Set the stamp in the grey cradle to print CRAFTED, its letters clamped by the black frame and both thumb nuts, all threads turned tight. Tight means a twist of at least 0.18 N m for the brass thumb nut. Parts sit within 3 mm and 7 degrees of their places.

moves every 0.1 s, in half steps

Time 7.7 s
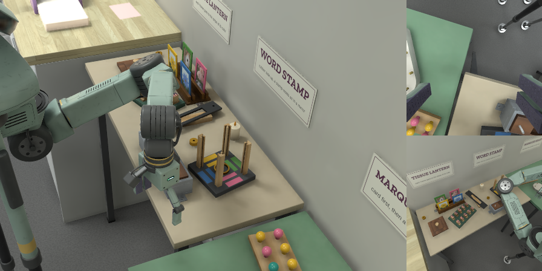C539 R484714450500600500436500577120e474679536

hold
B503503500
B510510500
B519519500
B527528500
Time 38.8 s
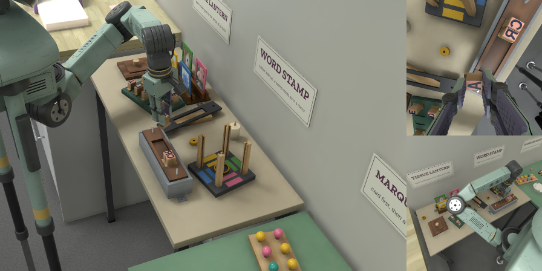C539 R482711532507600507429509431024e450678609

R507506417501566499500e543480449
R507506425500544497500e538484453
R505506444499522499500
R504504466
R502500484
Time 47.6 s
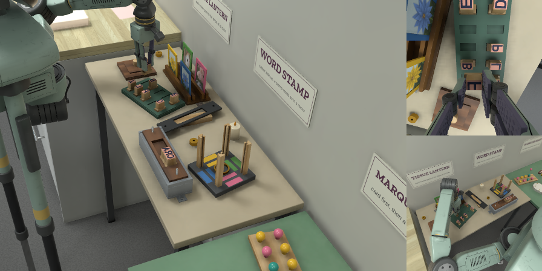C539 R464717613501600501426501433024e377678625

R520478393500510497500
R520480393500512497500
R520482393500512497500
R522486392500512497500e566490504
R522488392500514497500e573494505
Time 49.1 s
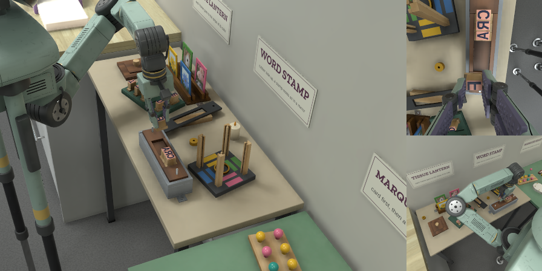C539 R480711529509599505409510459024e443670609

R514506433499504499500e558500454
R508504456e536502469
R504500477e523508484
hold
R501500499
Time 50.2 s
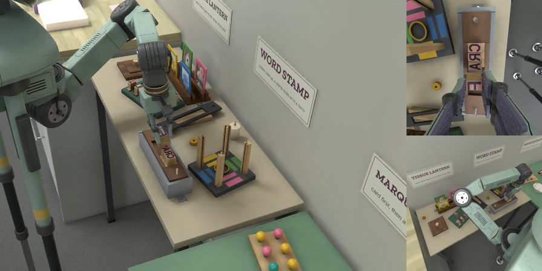C539 R482714519510599504409511461024e454671602

R500526500
R500526500
R500524500
R500518500
R499512501
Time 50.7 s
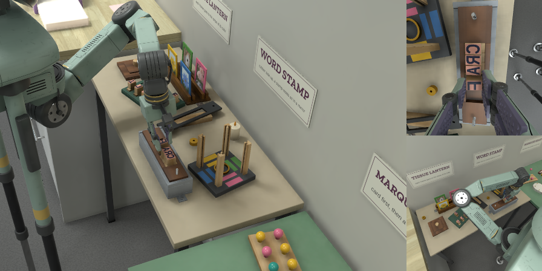C539 R482721519510599504409510461024e454673603

R497508500
R501506499498500504500
R504508499497500508500
R506510497495500510500
R504508499495500510500
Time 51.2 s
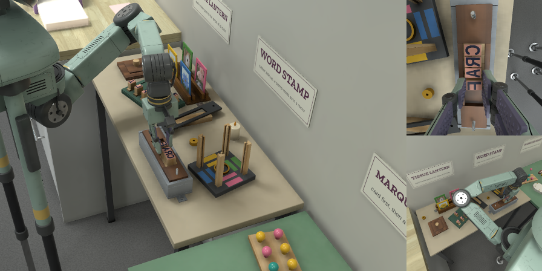C539 R483723518505600502408506461024e455676603

R504506499497500508500
R503506500497500506500
hold
hold
R500502500500500500500
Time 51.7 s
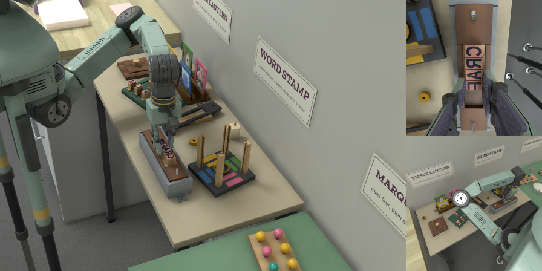C539 R483724518501600500408501460024e456678603

hold
R500502500500500500516
hold
hold
hold
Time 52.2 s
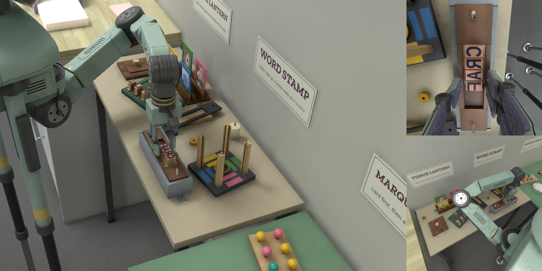C539 R483724518501600500408501460038e456678603

hold
hold
R500494500
R500484500
R497468508500498500500
R492454524500496500500
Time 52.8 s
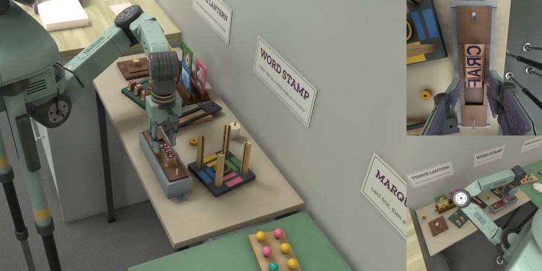C539 R483721519501600500408501460040e455676603

R483458549500478500500
R475480578500452500500
R469496592500428500500
R470500585499416501500
R473500577501406501500
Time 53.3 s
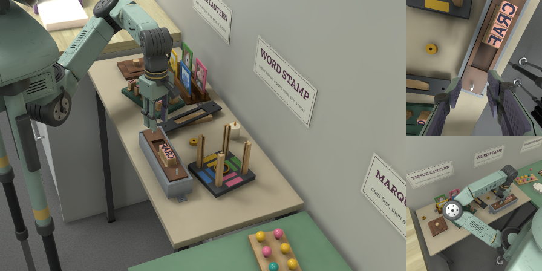C539 R477716537501600500436500423040e435673616

R476500574501404501500e414492534
R475500573501404501500e425512534
R475500573499408501500e418506527
R475502573500406500500e403486517
R476502571500408500500e417502517
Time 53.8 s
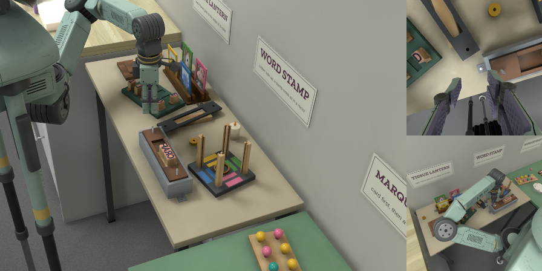C539 R471716555500600500508500400040e412672624

R475504573501406501500e420510514
R478508573501406501500e416498504
R476508571501406501500e412492497
R475508570500404500500e423510503
R475512573500404500500e424508498
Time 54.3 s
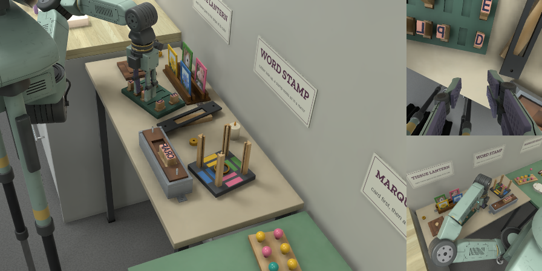C539 R464717575500600500585500448040e391673625

R476514571500408500500e425496488
R476514571501406501500e435508492
R475512570500406500500e442510491
R476514574500408500500e438496481
R473516580503410500500e434484471
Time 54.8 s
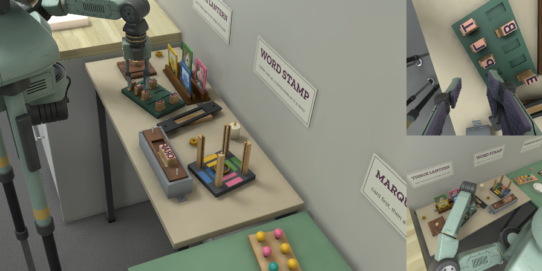C539 R458721594500600499595500530040e373674623

R472516581501424501500
R472514578500446500500
R478512564501470499500
R484510545501486499500
R492504524501496501500
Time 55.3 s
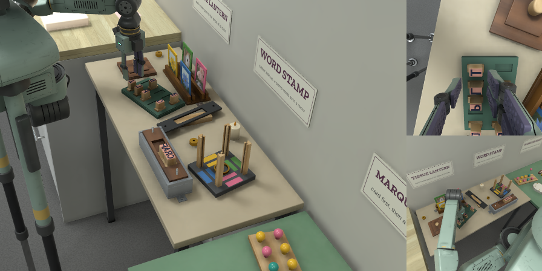C539 R451725612501600500574500568040e361674618

hold
hold
R501500499
hold
R500506500
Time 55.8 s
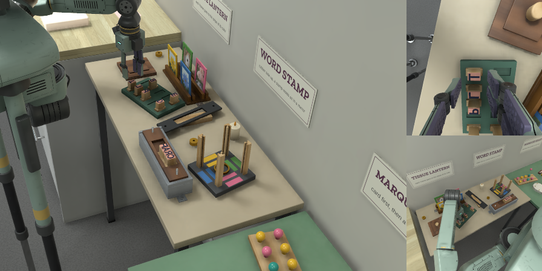C539 R451725613500600500574500568040e362674618

R500514500
R501524499
R501534499
R500534500
R500528500
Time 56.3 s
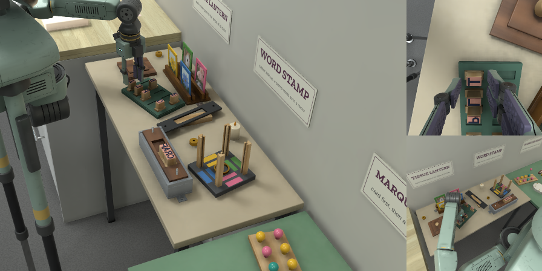C539 R451731613500600500574500568040e361676619

R500518500500500500478
hold
hold
hold
hold
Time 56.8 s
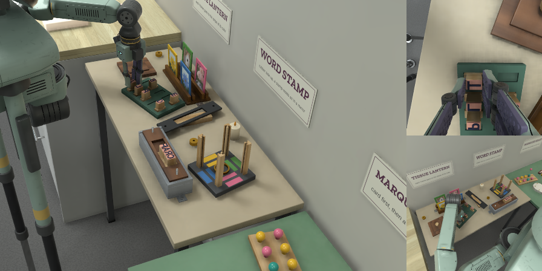C539 R451734613500600500574500568024e361677619

hold
hold
hold
R500496500
R500490500
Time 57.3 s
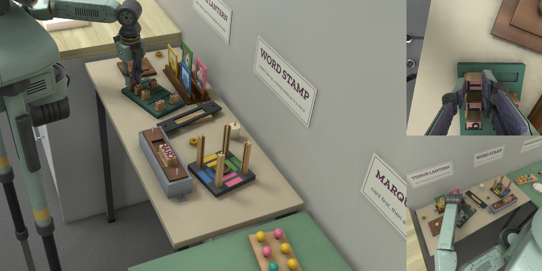C539 R451733613500600500574500568024e361677619

R500478500
R500462500
R502444490500504500500e504484496
R508428473500510500500e516482499
R516434450500530500500e534494512
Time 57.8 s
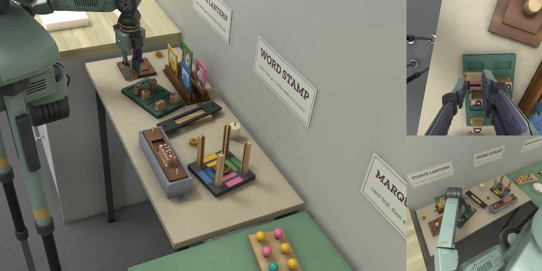C539 R452720609500600500577500563024e363673618

R524454426499558501500e553506524
R527474417498578504500e567512530
R525484422498590504500
R522486430498590504500
R522486433500592503500
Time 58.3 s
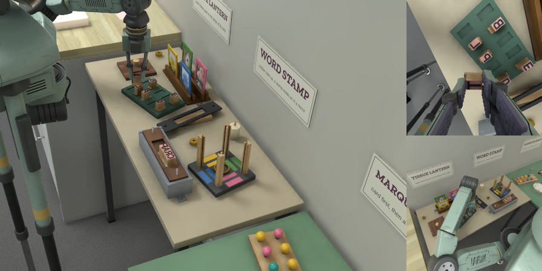C539 R458713590497600501600503496024e379676625

R522488430500594503500
R522490430500592503500e591520519
R523492431500592503500e589512510
R522494433500592503500e586504501
R522494430501592501500e581494493
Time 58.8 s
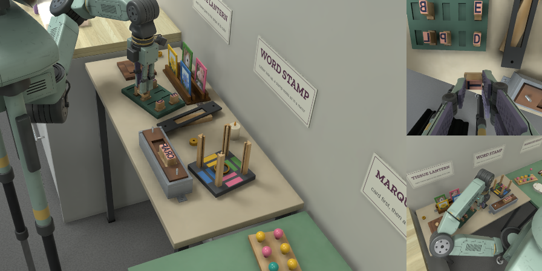C539 R464711572497600504563505423024e401678628

R522496433501590501500e568482485
R523498431503592500500e576488484
R523498431503592500500
R523500431501592499500e587510482
R522502433501592501500e572494474
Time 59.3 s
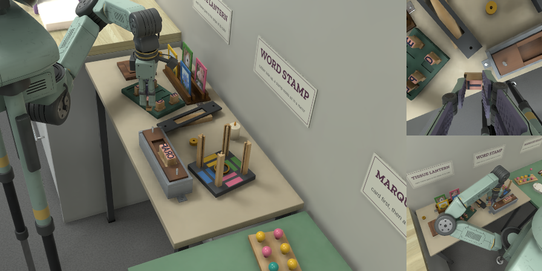C539 R470710556501600508494508400024e423677623

R521502431503592500500e572498471
R522502430501594499500e582512467
R525504427500592497500e580516466
R527504423500588497500e565494458
R527506420500574497500e562490453
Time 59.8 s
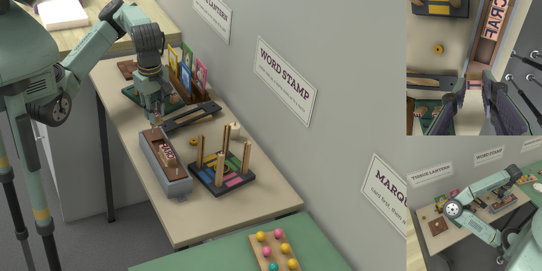C539 R477711534508599506418510443024e442677614

R525506424501552499500
R520506437499530499500
R513504458499514499500
R506502478
hold
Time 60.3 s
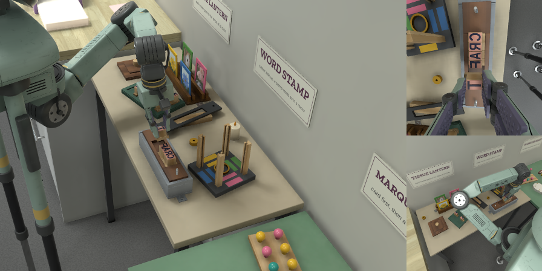C539 R480712522510599504409511461024e453675605

hold
hold
hold
hold
R501506501
R501514501
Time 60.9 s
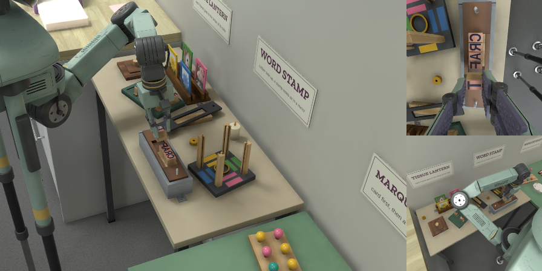C539 R481713522510599504409511461024e453675605

R500520500
R500522500
R500526500
R499526501
R500524500
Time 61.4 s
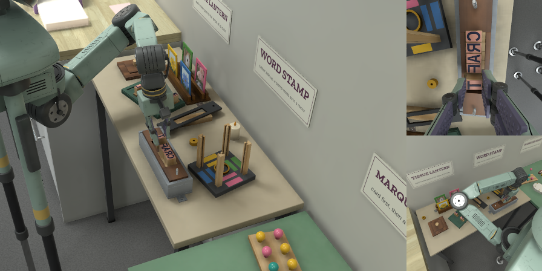C539 R480719523510599504409511461024e454678606

R500518500
R500512500
R497508500
R499506499498500504500
R503508497497500508500
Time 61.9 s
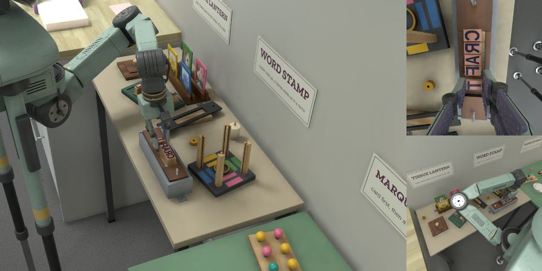C539 R480722523508600504409509460024e454679606

R506510497495500510500
R506510497495502510500
R504506499497500508500
R503504500497500506500
hold
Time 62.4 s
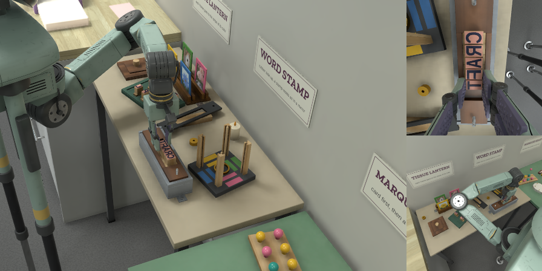C539 R481724522501600500408501461024e456682606

hold
R500502500500500500500
hold
R500502500500500500516
hold
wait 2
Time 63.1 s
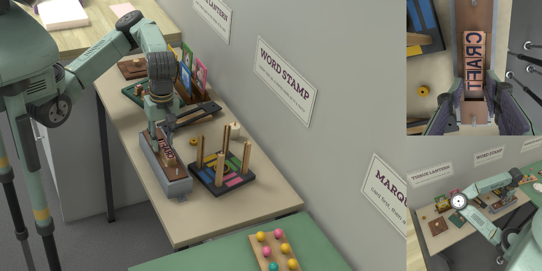C539 R482724522501600500408501461038e456683607

hold
hold
R500498500
R500490500
R501478501
R501462513500496500500
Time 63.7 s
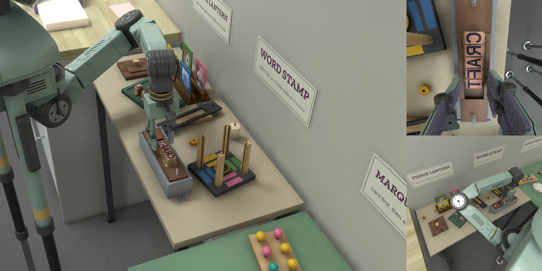C539 R482722522501600500408501461040e455682606

R503452530500486500500
R504466554500460500500
R506488571500432500500
R506498571500416500500
R505500561500412500500e437476529
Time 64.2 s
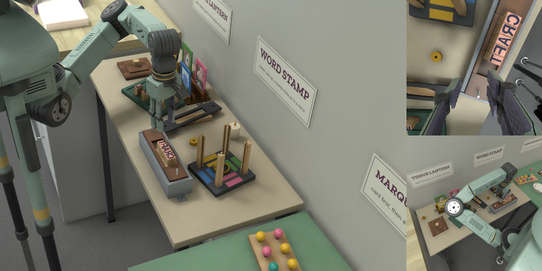C539 R483716534501600500427501431040e442676614

R507500554500410500500
R504502554500410500500
R505500555500408500500e453492517
R505502555500408500500e460502519
R505504553499410501500e464506517
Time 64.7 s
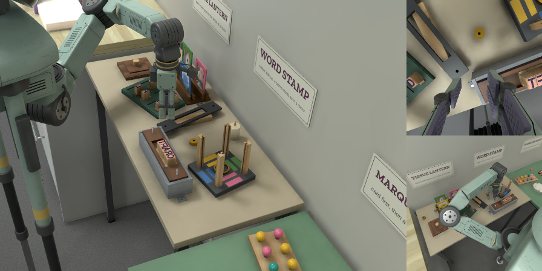C539 R484716550500600500509500400040e428673619

R504504554500410500500e466506516
R504506554500408500500e460498513
R505508555500408500500e463502513
R505508553500410500500e467504512
R505510553500408500500e467502509
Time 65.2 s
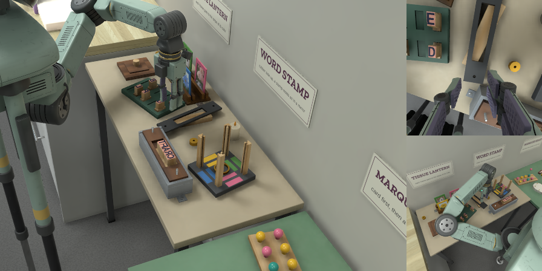C539 R485717564500600500579500439040e419674623

R505510553500410500500e473510512
R505510553500412500500e471504508
R505512553500410500500e470500506
R503514552501410501500e474506508
R504514557500408500500e473504506
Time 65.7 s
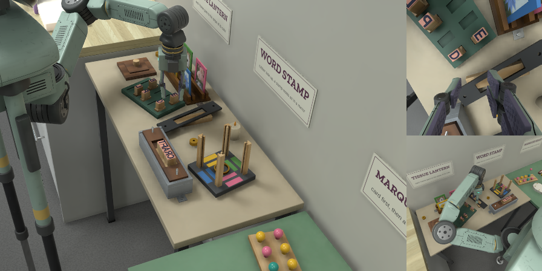C539 R487720578500600500599500516040e411675625

R505516561500412500500e467490500
R506514562501428499500e469486496
R505514558501448499500e475494499
R504512548500470500500
R502508531500488500500
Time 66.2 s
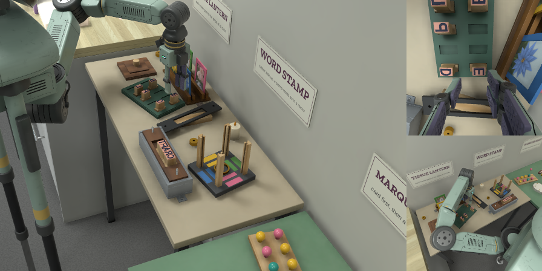C539 R488724592500600500575500566040e404674626

R501504516
hold
hold
R500510500
R500520500500502500500
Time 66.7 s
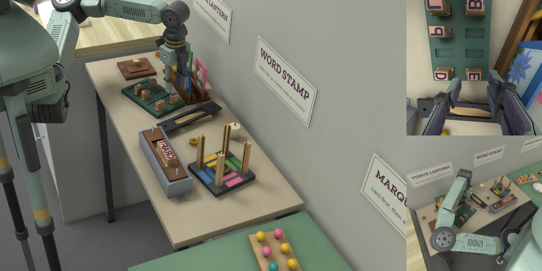C539 R488725595500600500573500568040e403674626

R500530500
R501534501500502500500
R500532500
R500524500500502500478
R500512500
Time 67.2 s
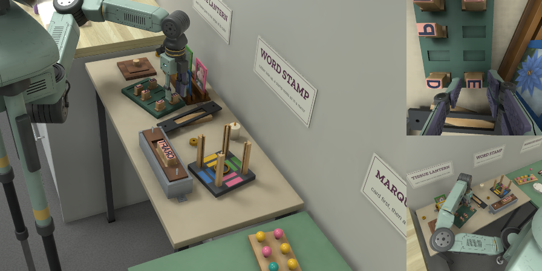C539 R488733595500600500574500567039e404677627

hold
hold
hold
R500500500
hold
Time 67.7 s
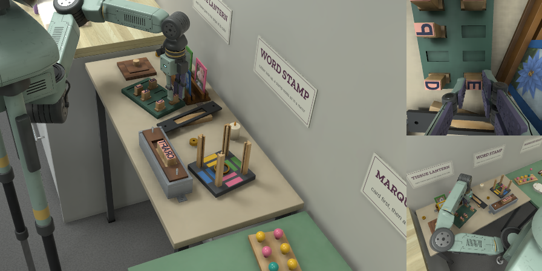C539 R488733595500600500575500567024e404678627

R500494500
R500484500
R500466500
R500448497500502500500
R496432479501516501500e509478489
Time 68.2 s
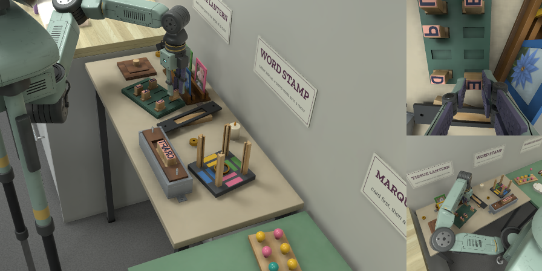C539 R488729595500600500575500567024e403675626

R494428459501534501500
R492444445500560503500
R492466439498582504500
R493482440498594504500e544524506
R493486443498596504500e549530506
